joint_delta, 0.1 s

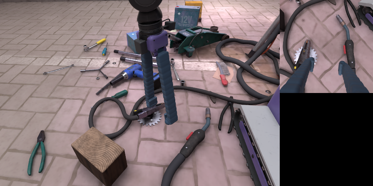R joints -76 90 89 -18 8 143, 191 557 140, 1 -12 -99, -75 -65 7, 90. Torso joints 7. Camera -284 554 630, 75 12 -65, 13 -99 -4

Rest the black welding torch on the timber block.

R505498516561480424500
